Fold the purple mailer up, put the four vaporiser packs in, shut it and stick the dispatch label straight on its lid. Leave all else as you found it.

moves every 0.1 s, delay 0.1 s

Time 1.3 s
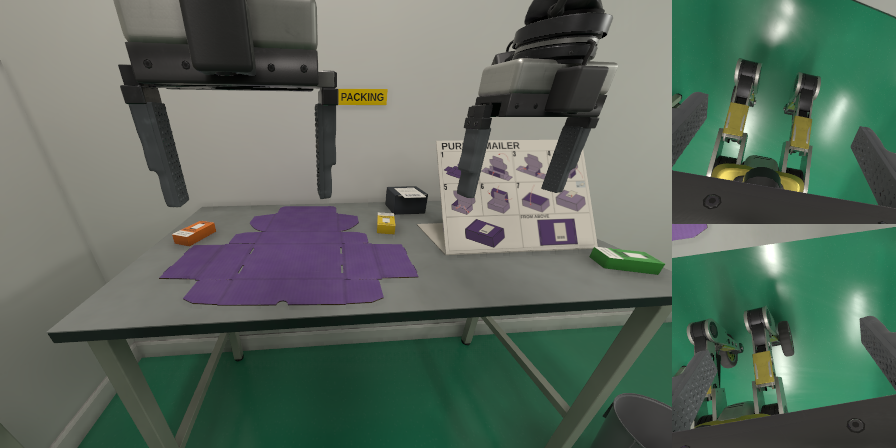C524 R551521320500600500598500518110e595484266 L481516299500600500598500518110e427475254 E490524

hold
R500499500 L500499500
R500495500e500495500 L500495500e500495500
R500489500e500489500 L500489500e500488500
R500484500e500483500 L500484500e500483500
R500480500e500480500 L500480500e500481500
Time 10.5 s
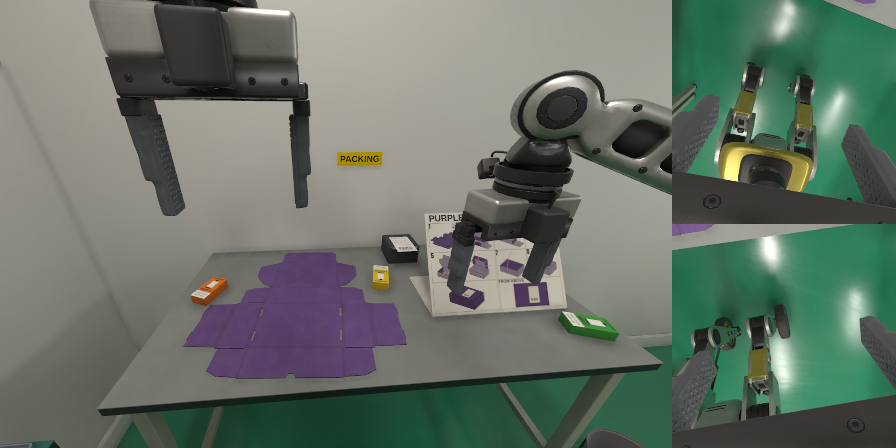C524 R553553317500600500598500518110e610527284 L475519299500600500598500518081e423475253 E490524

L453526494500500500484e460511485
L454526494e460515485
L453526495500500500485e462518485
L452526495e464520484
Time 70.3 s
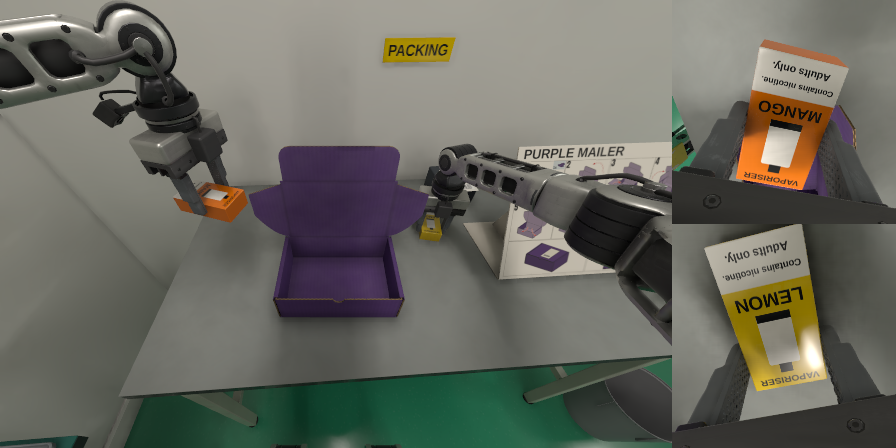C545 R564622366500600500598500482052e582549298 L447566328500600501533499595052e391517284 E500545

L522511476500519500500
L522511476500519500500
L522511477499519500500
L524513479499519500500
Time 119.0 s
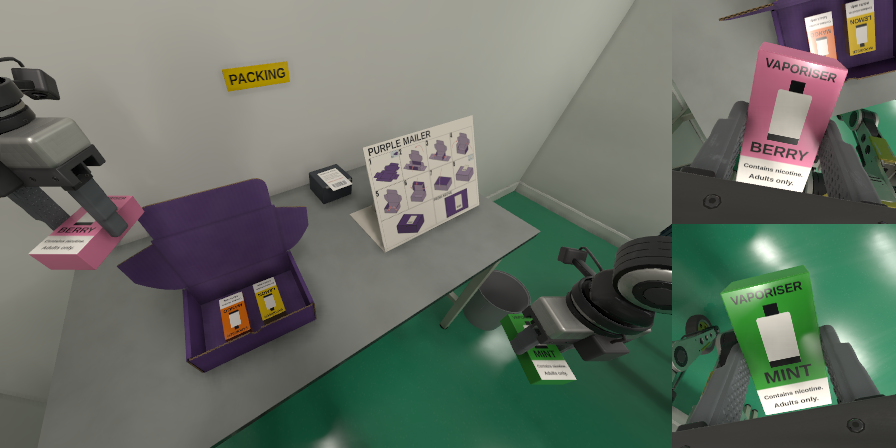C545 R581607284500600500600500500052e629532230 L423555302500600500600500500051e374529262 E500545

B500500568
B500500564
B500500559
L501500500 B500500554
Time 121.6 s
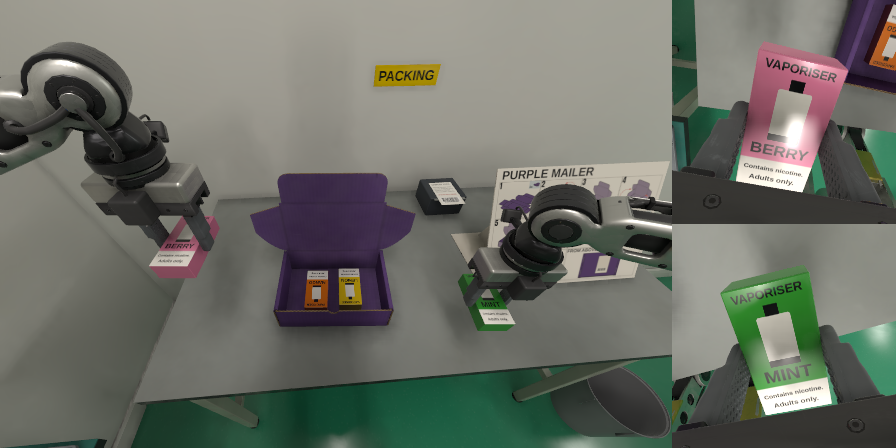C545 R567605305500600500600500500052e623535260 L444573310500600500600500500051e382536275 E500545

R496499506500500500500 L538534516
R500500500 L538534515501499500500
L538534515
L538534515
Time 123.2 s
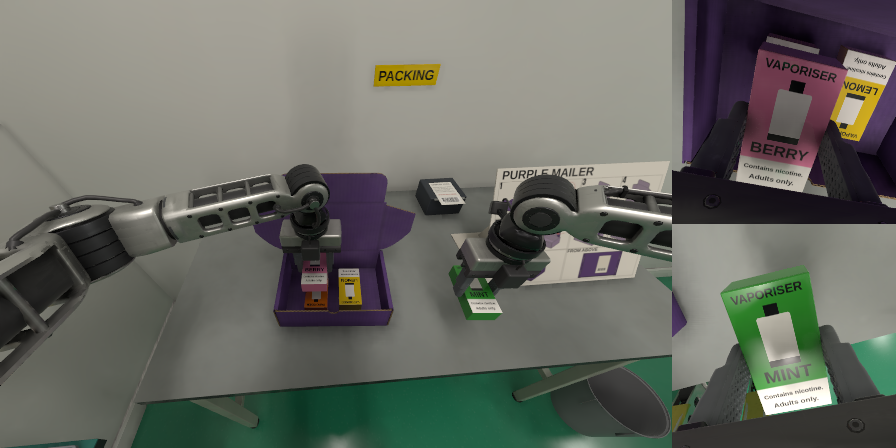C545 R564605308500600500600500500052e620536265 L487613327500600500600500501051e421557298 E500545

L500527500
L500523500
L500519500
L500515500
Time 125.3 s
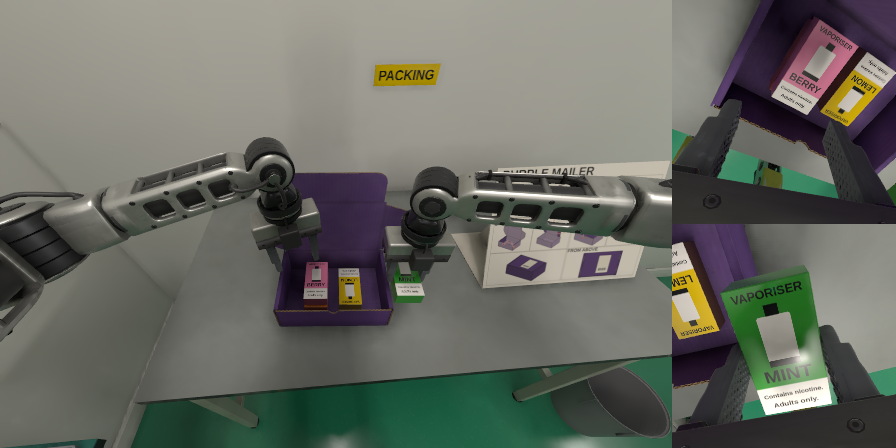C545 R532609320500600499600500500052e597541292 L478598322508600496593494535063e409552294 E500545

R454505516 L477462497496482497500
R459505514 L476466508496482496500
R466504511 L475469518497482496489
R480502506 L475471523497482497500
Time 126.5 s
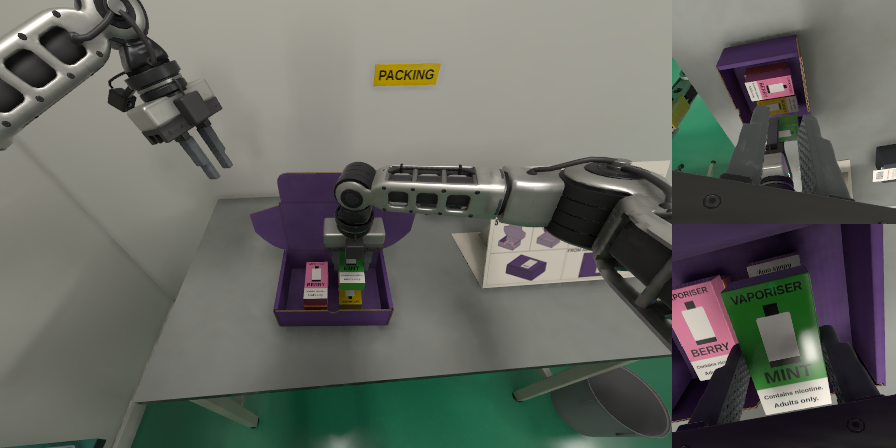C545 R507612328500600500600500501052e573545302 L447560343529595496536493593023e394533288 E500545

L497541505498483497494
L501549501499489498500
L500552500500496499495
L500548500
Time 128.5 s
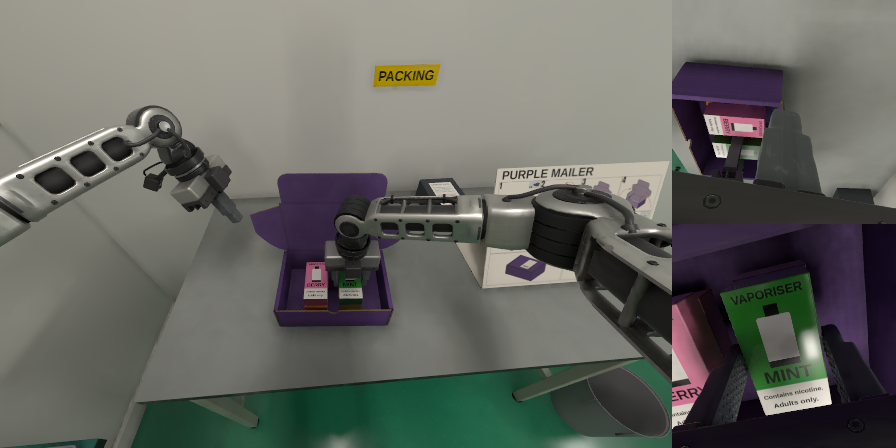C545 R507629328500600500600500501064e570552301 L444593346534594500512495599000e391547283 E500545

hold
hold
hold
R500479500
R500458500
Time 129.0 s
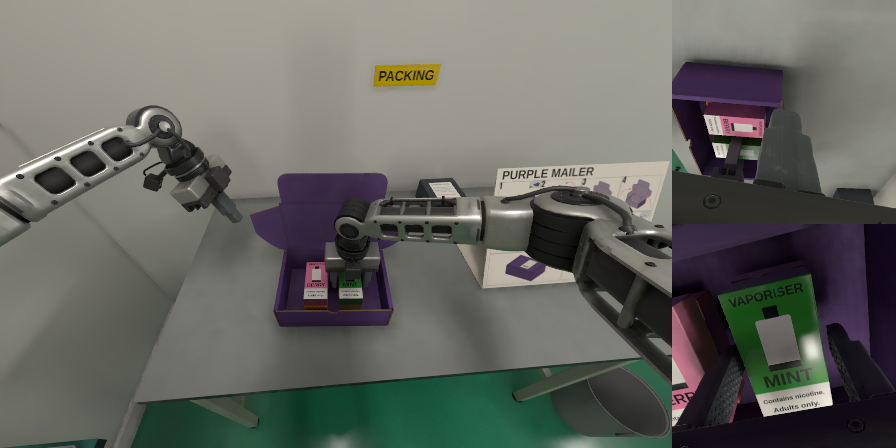C545 R507629328500600500600500501064e570553301 L444593346534594500512495599000e391547283 E500545

R500447501500502500500
R501446500500505500500e508471504
R500445500500507500500e505470504
R500445500499508500500e503471503
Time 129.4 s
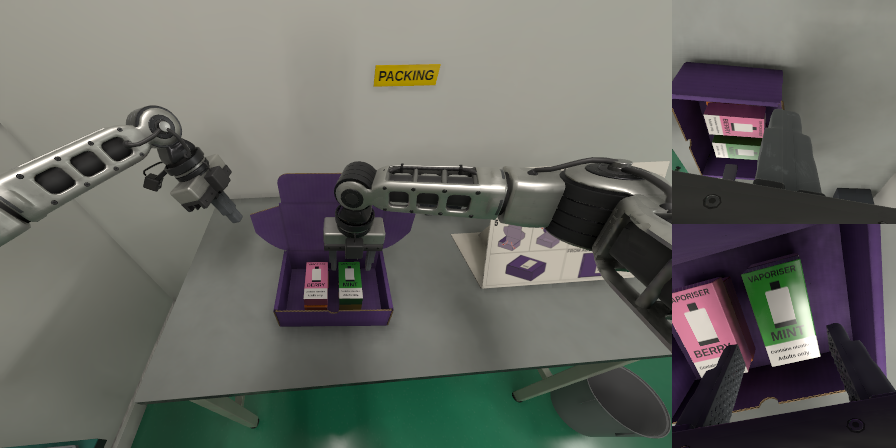C545 R507609328500600501600500498064e574543302 L444593346534594500512495599000e391547283 E500545

R500445500499509500500
R500445500500509500496
R500446499500509500500
R500446500500509500487
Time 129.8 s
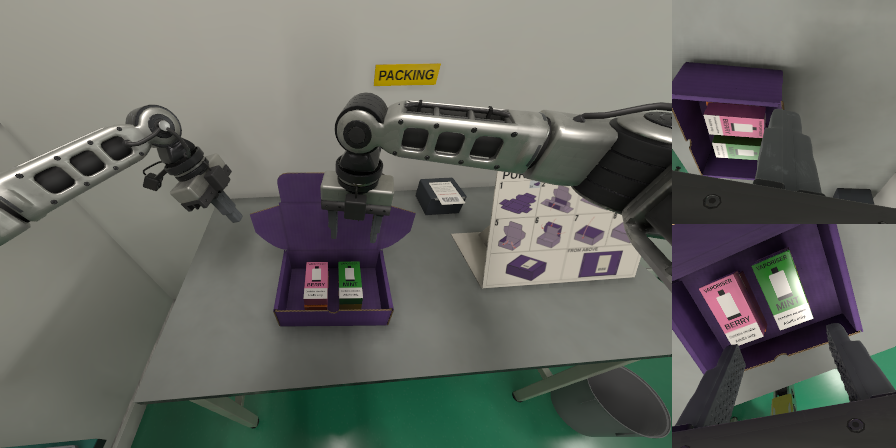C545 R507584328500600500599500485064e575530303 L444593346534594500512495599000e391547283 E500545

R498446501499509499500
R494449503499508499489
R481462512500508500500e473476503
R469478522500509500491
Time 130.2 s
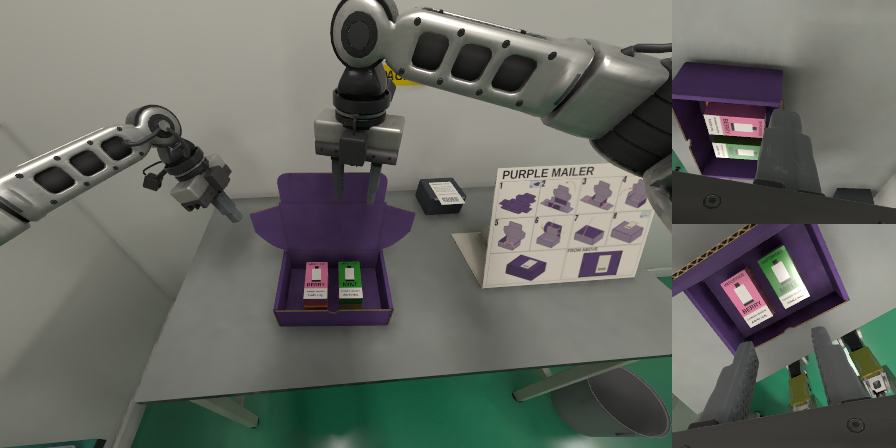C545 R506561328500600500596500472042e572519303 L444593346534594500512495599000e391547283 E500545

R473491530500509500500
R488498533500508500492
R515501529501508500500
R535502522501508500495
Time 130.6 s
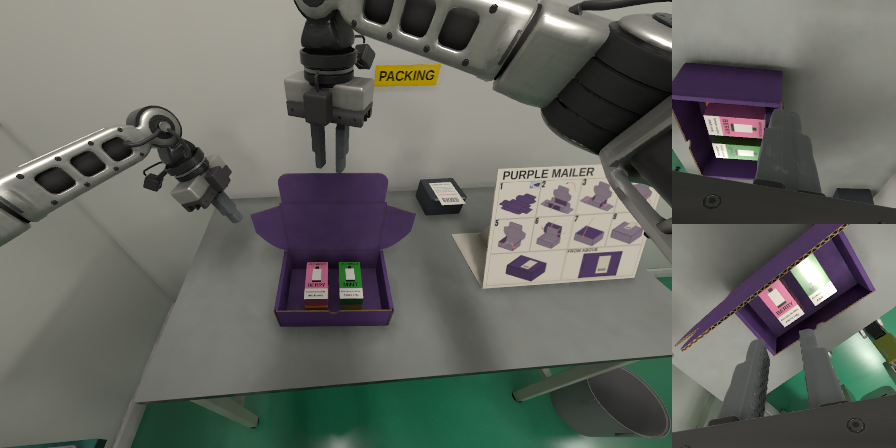C545 R496555340500600499591499459025e557515304 L445593346534594500512495599000e392547283 E500545

R537507516501506500500
R527511510500504500500
R513508505500502500500
R504503502
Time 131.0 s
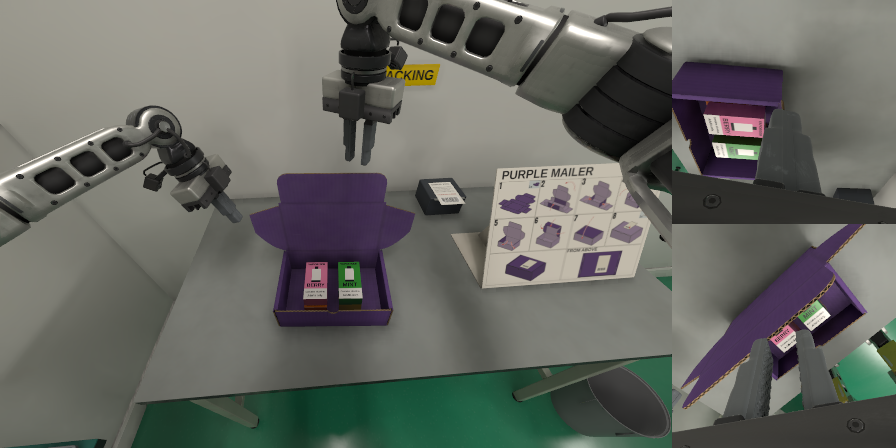C545 R509557347500600500587500451020e565517304 L444593346534594500512495599000e391547283 E500545

hold
hold
R500512501e502503500
R500522500e503507501
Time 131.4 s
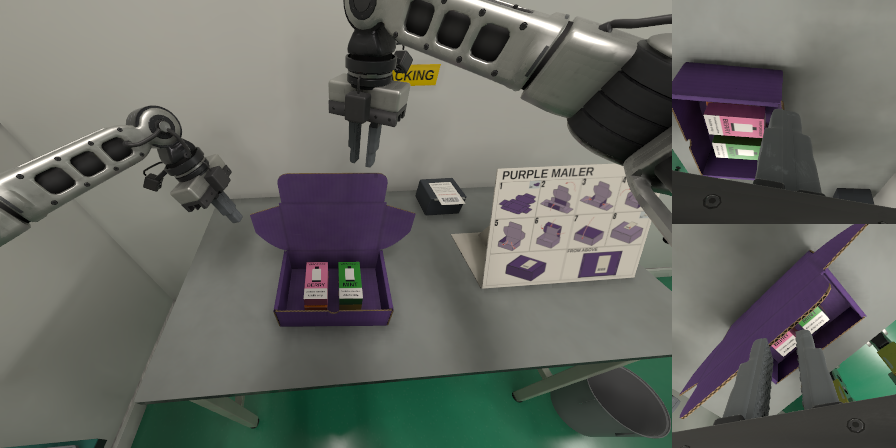C545 R511558348500600500587500451020e566518304 L444593346534594500512495599000e391547283 E500545

R500518493
R500509486
R500509485
R500512487
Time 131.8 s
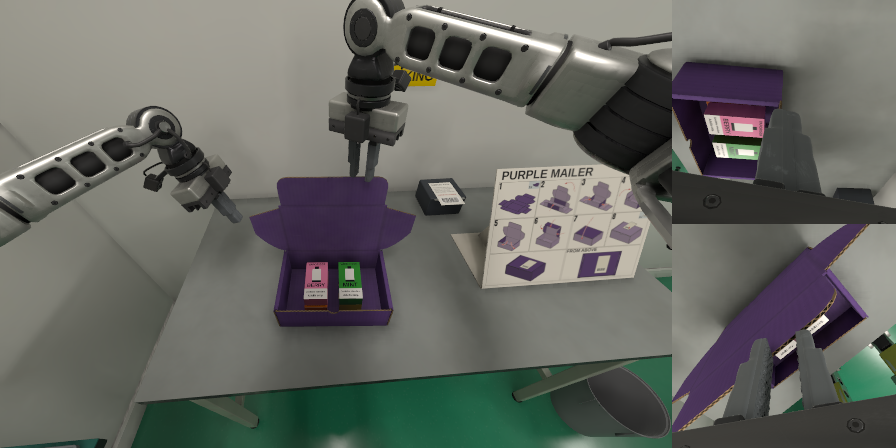C545 R511564344500600501587500450020e569520304 L444593346534594500512495599000e391548283 E500545

R500514487
R500516486
R500518486
R500521486
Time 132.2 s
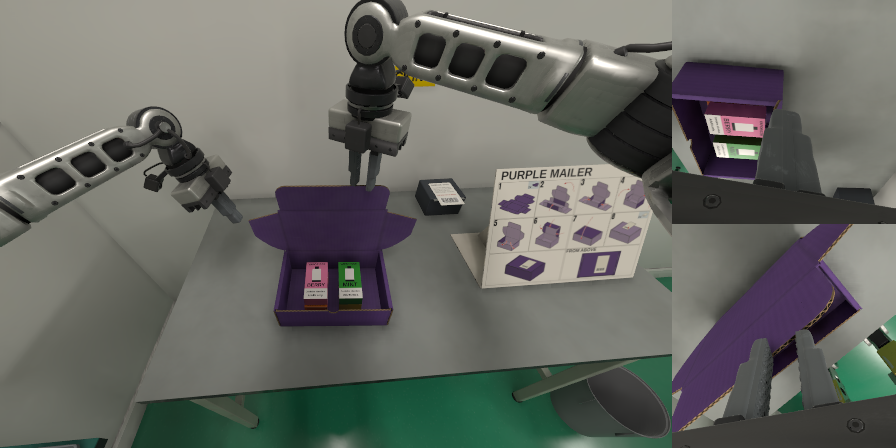C545 R511565338500600501587501450020e572521304 L444593346534594500512495599000e391548283 E500545

R500528485
R500532484
R500533487
R500534491
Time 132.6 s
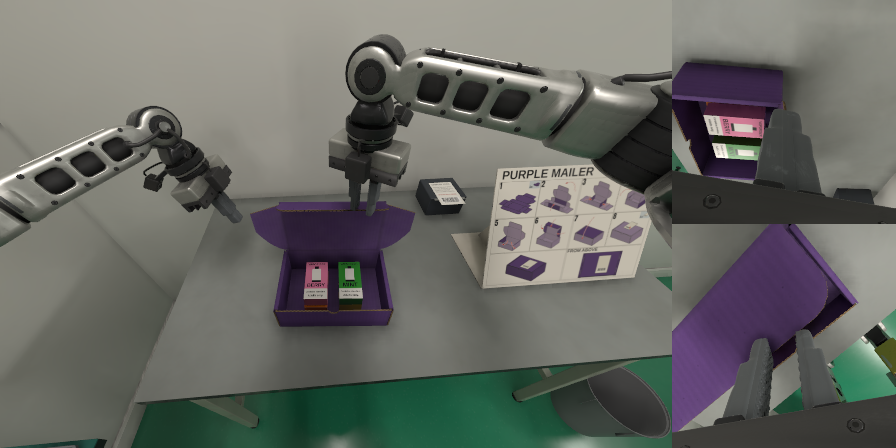C545 R511574331500600500587500451020e576525302 L444593346534594500512495599000e391548283 E500545

R500533499e502513500
R500529505
R500523505 L500500500
R501514503
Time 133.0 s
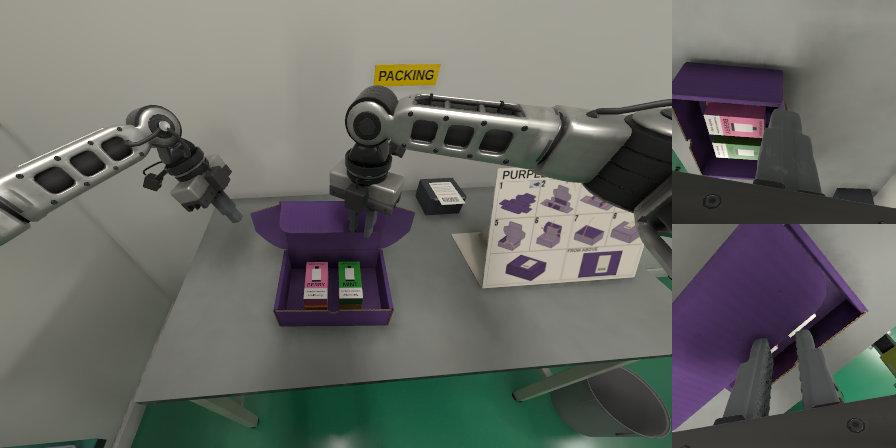C545 R511587331500600500587500451020e577531302 L444593346534594500512495599000e391547283 E500545

R504488504
R508465506500501500497
R518462506499507502500
R527472505497514505497
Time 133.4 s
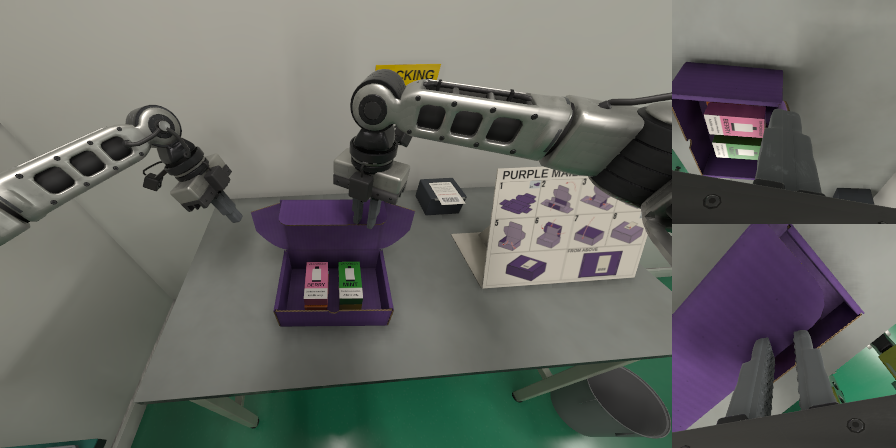C545 R513579332499600500586501449017e578529302 L445593346534594500512495599000e391547283 E500545

R532481507497517506500
R534487509497517506500e530496485
R534493511497517506497
R534499513496518507495
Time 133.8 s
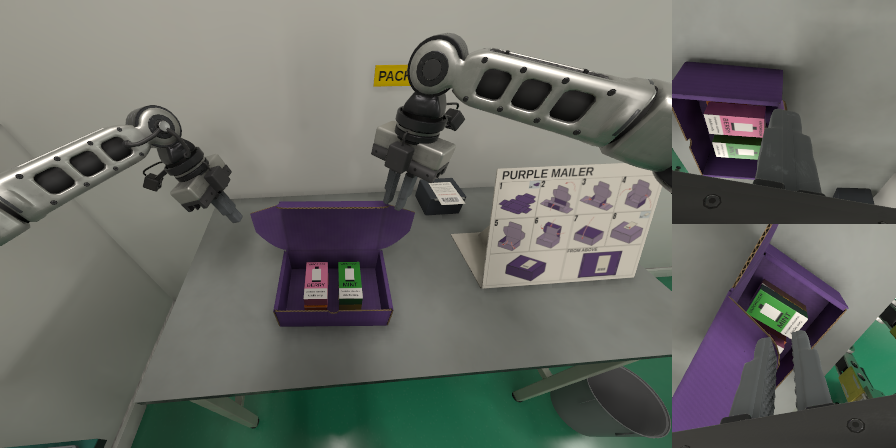C545 R527572336490599497571505429011e589527297 L445593346534594500512495599000e391548283 E500545

R534504514496518507500
R534507514497517506500
R530513514497517506500
R525521513497517506500
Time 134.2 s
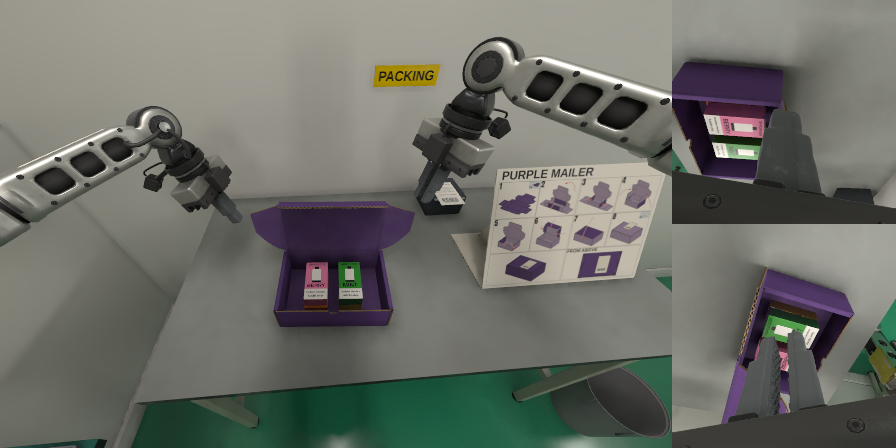C545 R542574342479598496549507413008e599530291 L444593346534594500512495599000e391548283 E500545

R518529511497517506500
R511533509497517506492
R505533507497516505500
R502529505498514504500e504509495
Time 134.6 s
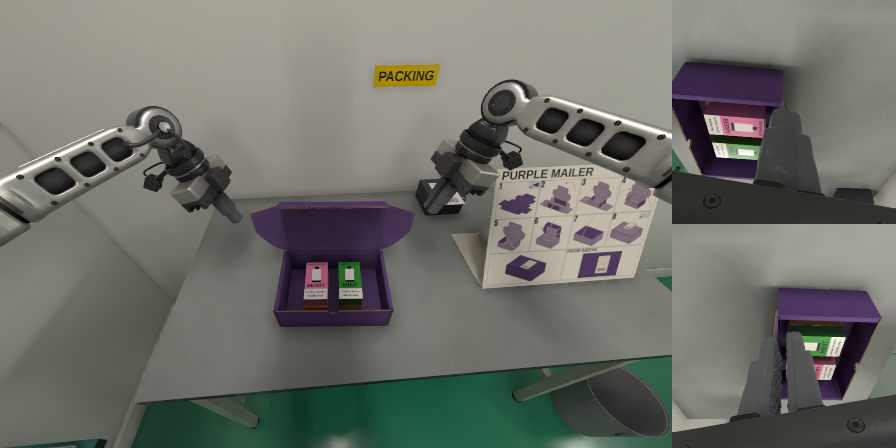C545 R549587346469595498524505403000e604536287 L444593346534594500512495599000e391548283 E500545

R502517503499508503500e503503497
R501505501e501502499
hold
hold
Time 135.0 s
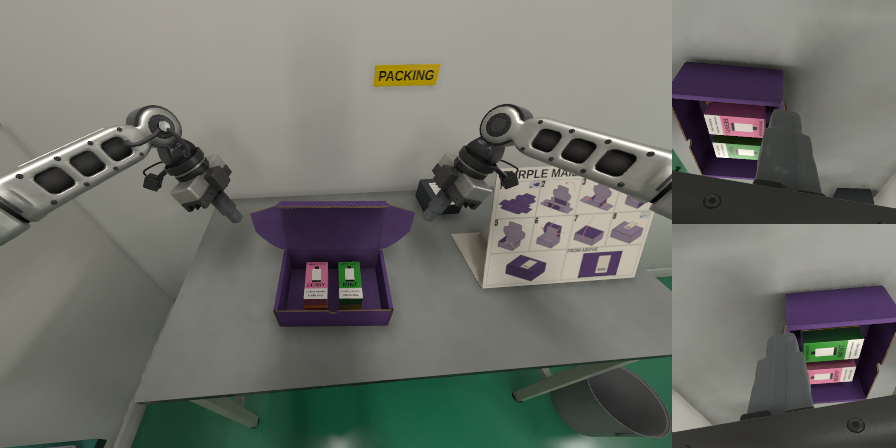C545 R549593347465594499514505401000e605539285 L445593346534594500512495599000e391547283 E500545

hold
hold
R492501501 L509501501
R484502502 L516502502
R484502499 L516502500
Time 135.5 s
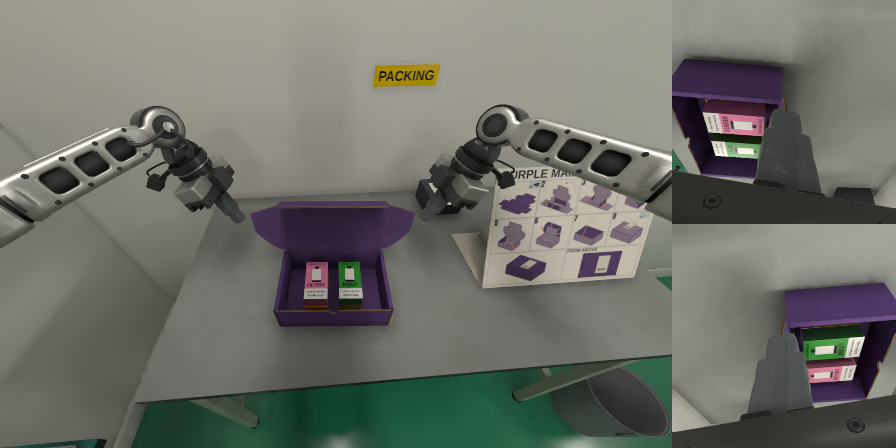C545 R547593347466594499515505401000e604539286 L447593346534594500512495599000e392548283 E500545

R489500496 L511501496
R491499491 L509499491
R491499488 L509499488
R491499485 L510500485
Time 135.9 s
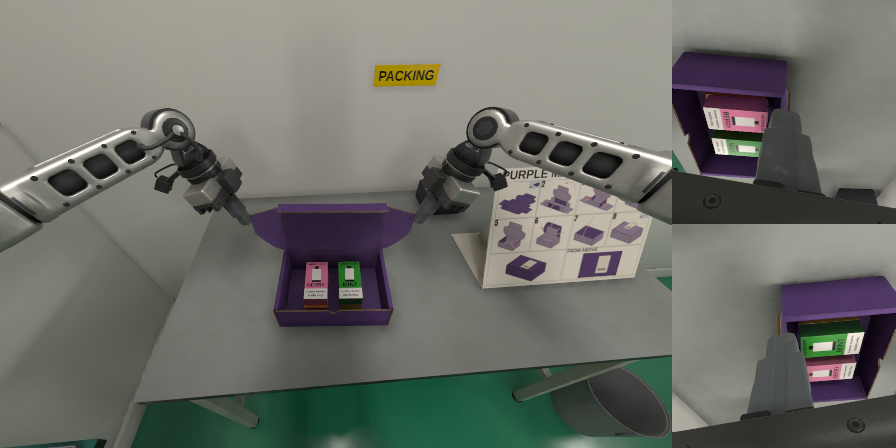C545 R544593345467594500514505401000e603539287 L450593344533594500512495599000e393548284 E500545

R490499484 L511500484
R487499483 L513499483
R485499482 L515499483
R484500483 L517500483
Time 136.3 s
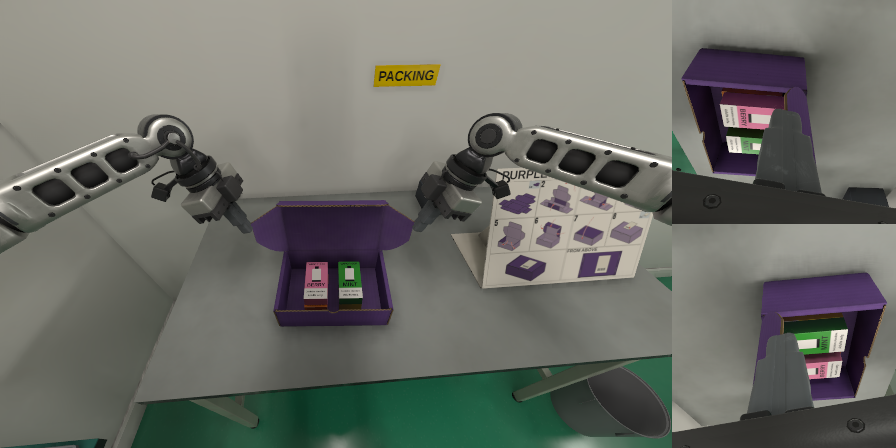C545 R541593339467594500514505401000e606539284 L453593337533594500512495599000e390548281 E500545

R481501484 L520501484500500498500
R476501486500500504500 L524502487500500495500
R473502489500500508500 L526502490500500492500
R472502494500500511500 L528502495500500490500
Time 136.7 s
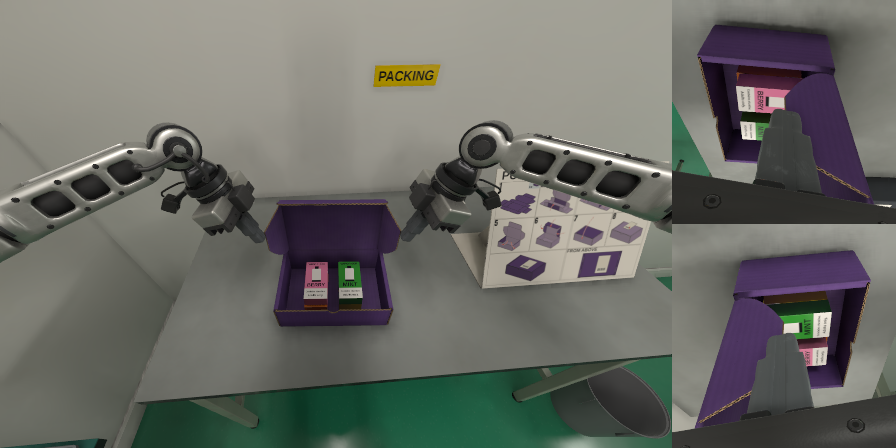C545 R533593332463593500514506401000e606540284 L462593331538593501512494599000e390550280 E500545

R472501499499500512500e495508503 L528501500500500489500
R474501504500500511500e493506505 L526501505500500489500
R477501507500500509500 L522501508500500490500
R486501506500500506500 L514501506500500494500
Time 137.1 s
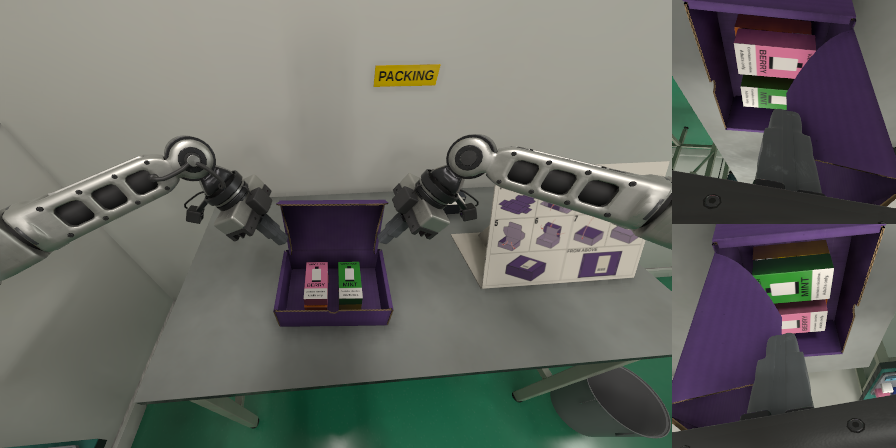C545 R521594332449586500513507401000e604544285 L473594331552586501511493599000e392554281 E500545

R496500502500500501500 L504500502500500499500
R515500496500500494500 L486500496500500506500
R531499493500500489500 L469499493500500511500
R539499498500500488500 L460499496500500512500
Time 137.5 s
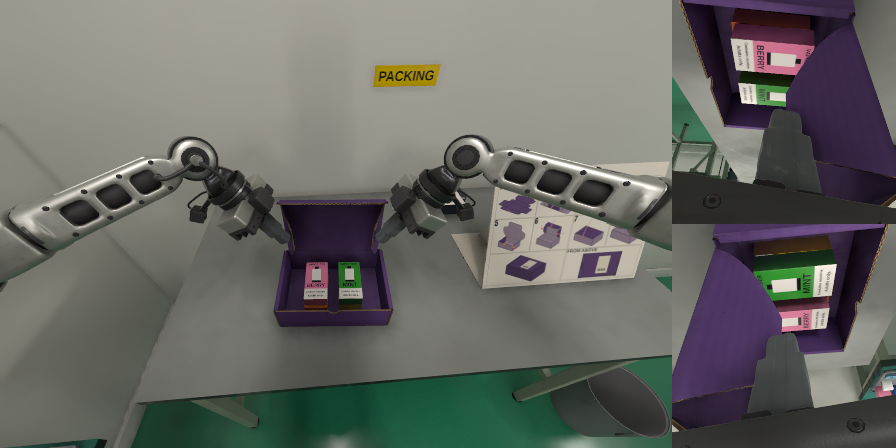C545 R523594332451587499513507401000e603544285 L471594331549587500511493599000e393554282 E500545

R540499504501499489515 L460499503500501512515
R533498510503493491500 L468499509503507509500
R522497513505486494540 L478497513505514506536
R509495518506484497535 L490495517506516503500
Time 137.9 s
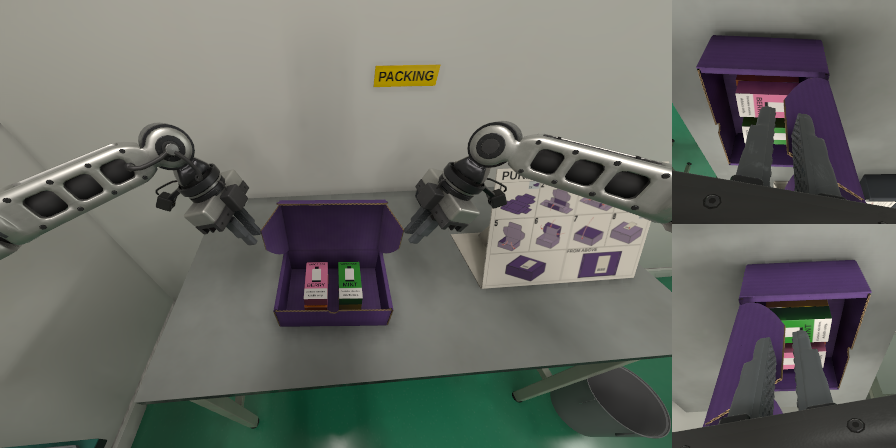C545 R538593334464593500521508403029e608540282 L456593333536593501519492598029e389550279 E500545

R498494522506485499538 L501494521506515501535
R488493521506485500500 L511493522506515501500
R483494517505486500500e482494517 L517494518505514501500
R488496509503491500500e488495511 L512496510503509500500
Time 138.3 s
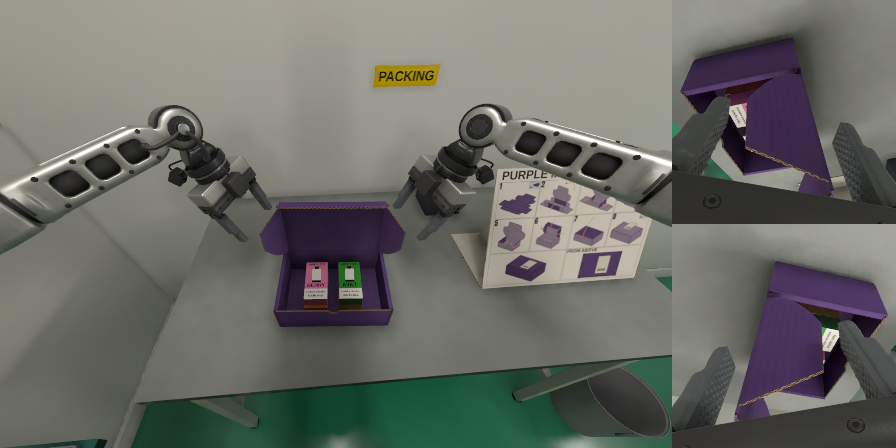C545 R536590343465594499544516411080e603540287 L458590342534594500542485590079e393548284 E500545

R496498503
hold
hold
L500500500
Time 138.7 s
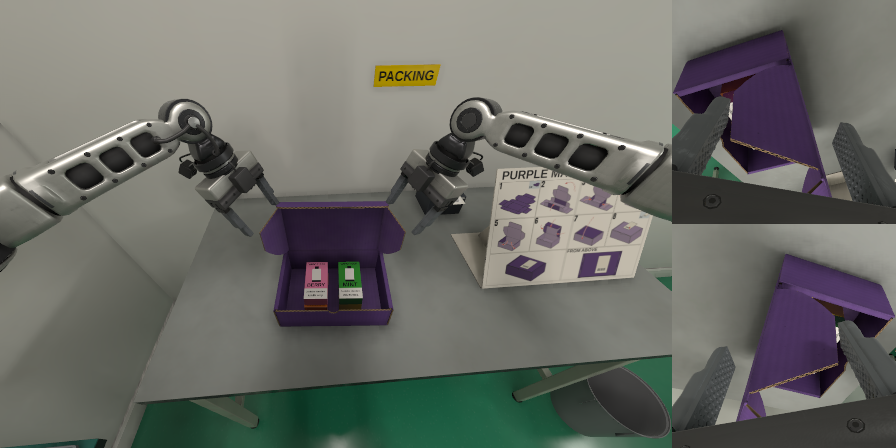C545 R534589344465594499548517414080e600538290 L460589343534594500546483587079e396548287 E500545

hold
R495500499 L505500500
R486499499 L514499500
R480499498 L520499499
R479499497 L521499497
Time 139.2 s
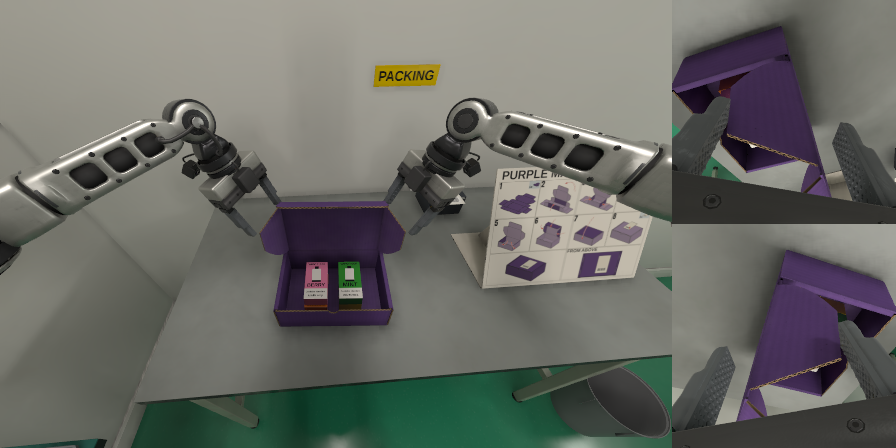C545 R531589344465594499548517414080e598539291 L462589343534594500546483587079e398548288 E500545

R479500496 L521500496
R479500497 L521500497
R485505495502499500486 L516505495502501500486
R495513490504498500500 L506513490504502500500
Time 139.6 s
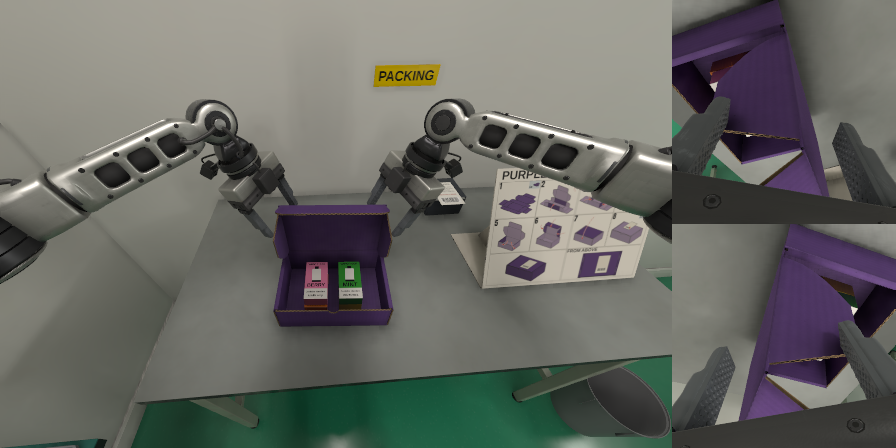C545 R522589343466594499548517414080e594539294 L471589342534594500546483587079e402549292 E500545

R502517487506497500474 L499517487505504500474
R503513488506496500500 L497514488506504500500
R503511489507496500490 L497511489507504500465
R503512488508497500500 L497511488509503500500
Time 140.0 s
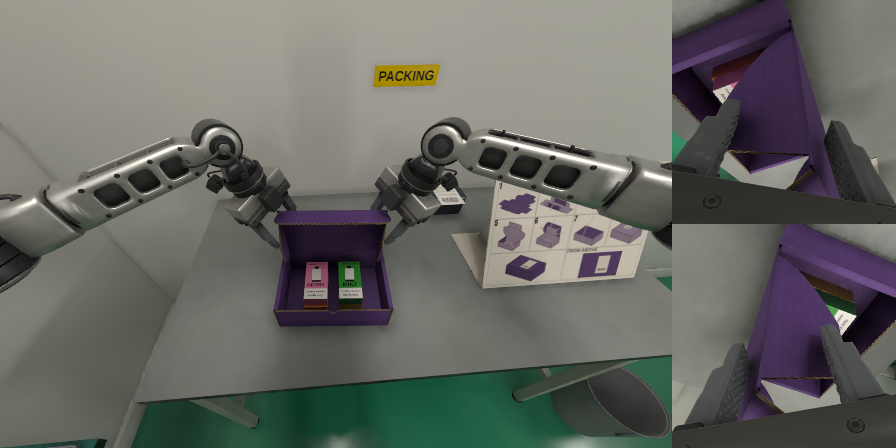C545 R522594338466594505552523418055e597541291 L473595337534594505550477583055e399552288 E500545

R502513485509498499500 L497513485509502500500
R501515482509499499500 L499515482509501501500
R500516481509499500500e514504487 L500516481509500501500
R500517481509500500500 L501517481509500500500
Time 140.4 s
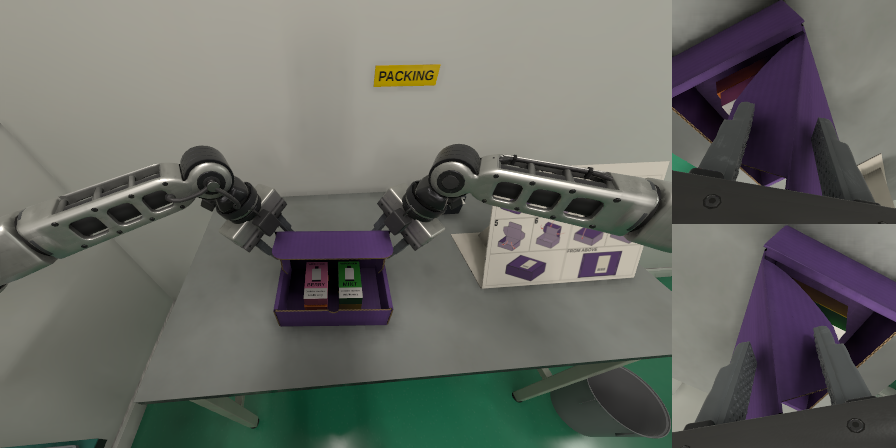C545 R523600332466593517555534424045e603544286 L472600331534592517553466577045e393554282 E500545

R500518482509500500500 L501518482509500500500
R500519484508500500500 L501519484508500500500
R500515488506500500500 L501515488506500500500
R499508494 L500508494
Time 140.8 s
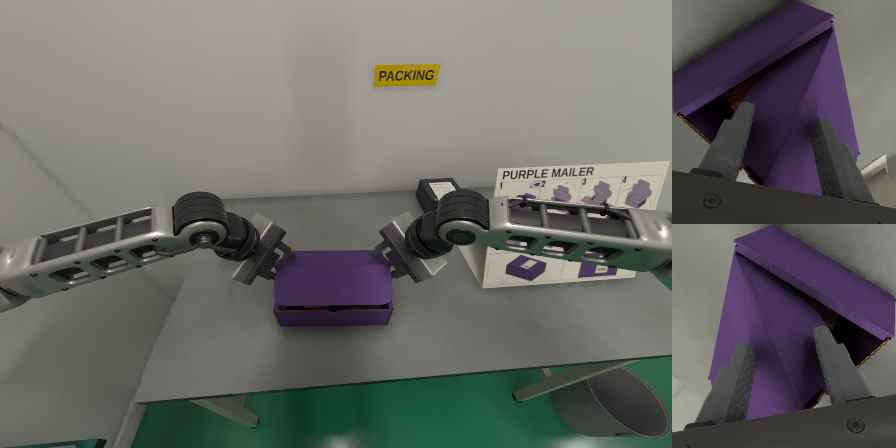C545 R523607324466589530555544429045e607547281 L472607324534589530553456572045e389558275 E500545

hold
hold
hold
R500499500497497498500 L488494500500500500500
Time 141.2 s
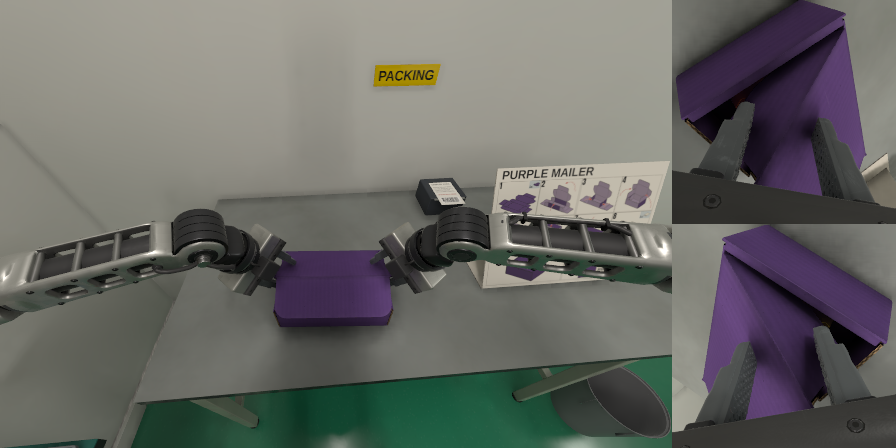C545 R523609323466588532555546430045e608548280 L472609322534588532553454571045e388558273 E500545

R500499500494494495500 L478488499500501500490
R500499500493493493500 L483484492501507502490
R499500500493493492500 L495484484502513505488
R499500501492493492500 L503484481502516506500
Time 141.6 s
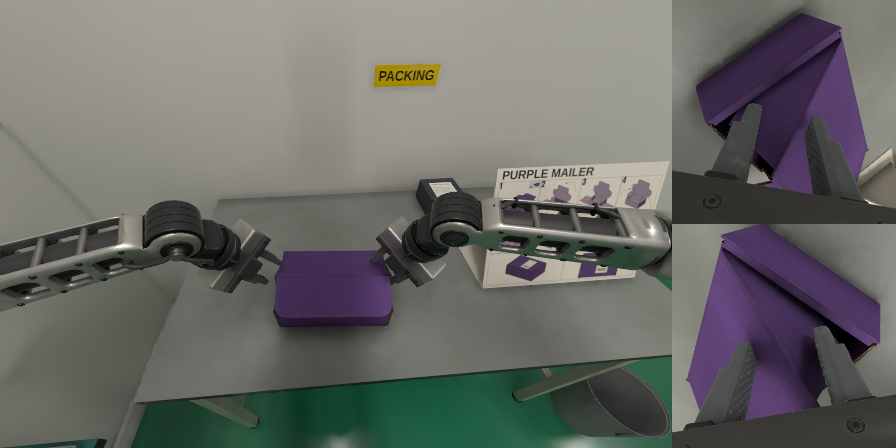C545 R523608323470593523563537432046e606546283 L466604320534589531559454566024e383554269 E500545

R500500501492493493500 L507486480502516506489e500491505
R500499501493494493500 L510489480502516506500e503494508
R500499501493494492500 L513493479502516506487e507497511
R500499501493493492500 L515496480502516506500
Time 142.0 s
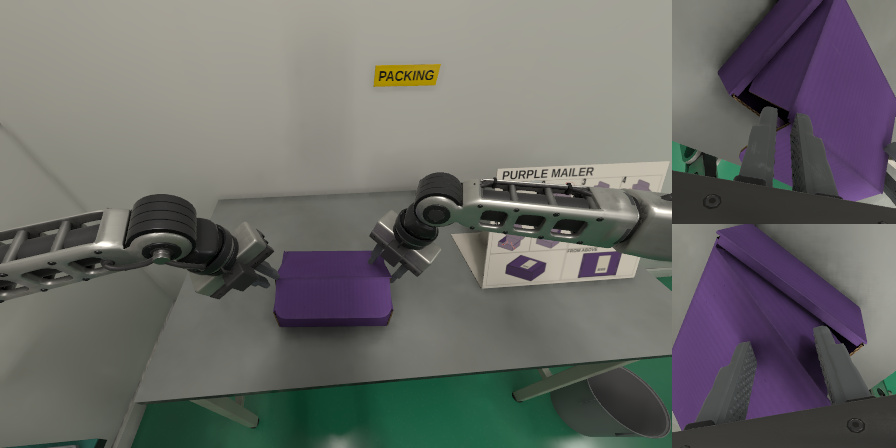C545 R523608323479597510573522435045e600544288 L469598311533591526577458548000e383551271 E500545

R500499501493493493500 L517498482502516506500
R500499500492493493500 L519500483502516506500
R501499500492493493500 L519502483502516506500
R501499501493494493500 L519506485502516506500
